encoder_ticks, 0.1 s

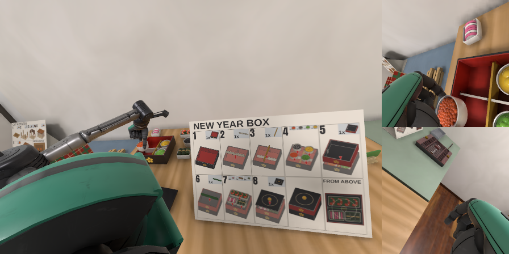R joints 154 28 -106 106 102 -105 110, 450 -96 315, 0 -2 -100, 72 -70 1, 41, tips 15 8 124, 15 85 126, 6 44 74, -10 40 66, -21 39 60. L joints 101 128 -88 115 50 -96 70, 182 679 98, -27 1 -96, 2 -100 -2, 34, tips 15 -14 125, 15 -81 126, 6 -45 63, -10 -43 56, -22 -42 51. Torso joints 187. Base. Head 56 23. Camera 140 77 439, 42 77 -48, 82 -55 -16
3803,2367,837,3250,3212,854,3298,41,15,8,124,15,85,126,6,44,74,-10,40,66,-21,39,60,3199,3504,1042,3355,2620,957,2849,34,15,-14,125,15,-81,126,6,-45,63,-10,-43,56,-22,-42,51,187,0,0,2048,2689,2308

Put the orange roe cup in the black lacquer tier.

3803,2367,837,3250,3213,854,3298,40,15,9,124,15,85,126,6,44,74,-10,40,66,-21,39,59,3193,3502,997,3355,2613,991,2880,19,15,-26,123,16,-68,124,6,-45,63,-10,-44,55,-21,-41,51,187,0,0,2048,2689,2308
